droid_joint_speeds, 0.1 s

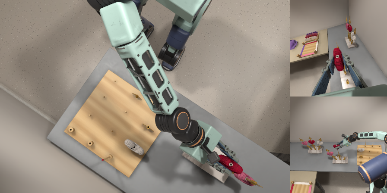R joints 3 43 54 100 19 22 106, 433 508 1093, -2 77 -64, 100 2 0, 28. Torso joints 410. Base. Camera 516 261 2158, -10 -6 -99, -57 82 0

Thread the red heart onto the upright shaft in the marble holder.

[0.01, 0.05, 0.00, 0.01, -0.01, -0.03, -0.04, 0.84, 0.000, 0.000, 0.000, 0.00]
